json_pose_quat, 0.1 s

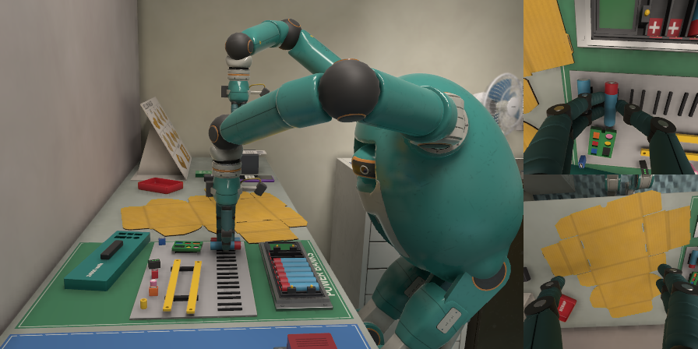R 465 -130 210, 0 0 -100, 0 100 0, 126, tips 0 -75 146, 12 74 147, -12 74 147. L 506 205 29, 0 -5 -100, 1 100 -5, 13, tips 0 15 145, 12 -15 146, -12 -15 146. Base. Camera 538 1155 386, -11 -97 -22, -99 10 3
{"right": {"position": [0.465, -0.130, 0.210], "rotation": [0.000, 0.000, 1.000, 0.000], "gripper": 0.126, "thumb": [0.000, -0.075, 0.146], "index": [0.012, 0.074, 0.147], "middle": [-0.012, 0.074, 0.147]}, "left": {"position": [0.506, 0.205, 0.029], "rotation": [0.000, -0.003, -1.000, 0.025], "gripper": 0.013, "thumb": [0.000, 0.015, 0.145], "index": [0.012, -0.015, 0.146], "middle": [-0.012, -0.015, 0.146]}, "base": [0.000, 0.000, 0.000]}

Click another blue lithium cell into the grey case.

{"left": {"position": [0.503, 0.207, 0.045], "rotation": [0.002, -0.047, -0.998, 0.031], "gripper": 0.000, "thumb": [0.000, 0.007, 0.142], "index": [0.012, -0.008, 0.144], "middle": [-0.012, -0.009, 0.144]}}
